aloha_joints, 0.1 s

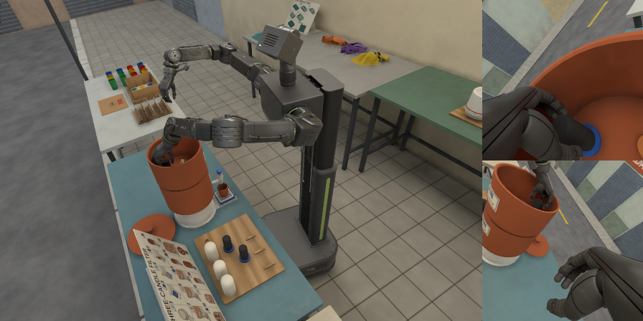R joints 123 72 -110 90 117 -69 -29, 520 -361 1185, 0 0 -100, 71 71 0, 22, tips 13 22 105, 20 57 105, 5 56 105, -8 34 56, -18 33 50. L joints 113 13 -118 86 79 -54 72, 605 -6 1085, -1 0 -100, -99 14 1, 43, tips 13 -12 105, 20 -67 105, 5 -67 105, -8 -33 54, -18 -33 49. Torso joints 782. Base. Camera 456 964 1858, -13 -74 -66, -96 27 -11
[1.972, 0.232, -2.067, 1.493, 1.376, -0.935, 1.256, 0.53, 0.013, -0.012, 0.105, 0.020, -0.067, 0.105, 0.005, -0.067, 0.105, -0.008, -0.033, 0.054, -0.018, -0.033, 0.049, 2.147, 1.254, -1.918, 1.570, 2.048, -1.204, -0.510, 0.27, 0.013, 0.022, 0.105, 0.020, 0.057, 0.105, 0.005, 0.056, 0.105, -0.008, 0.034, 0.056, -0.018, 0.033, 0.050, 0.782, 0.000, 0.000, 0.000]

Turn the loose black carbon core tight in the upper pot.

[1.975, 0.068, -2.085, 1.369, 1.404, -1.249, 1.727, 0.38, 0.013, -0.017, 0.105, 0.020, -0.062, 0.105, 0.005, -0.062, 0.105, -0.008, -0.033, 0.055, -0.018, -0.033, 0.050, 2.147, 1.253, -1.918, 1.570, 2.048, -1.204, -0.509, 0.28, 0.013, 0.021, 0.104, 0.020, 0.057, 0.105, 0.005, 0.056, 0.105, -0.008, 0.034, 0.055, -0.018, 0.033, 0.049, 0.782, 0.000, 0.000, 0.000]
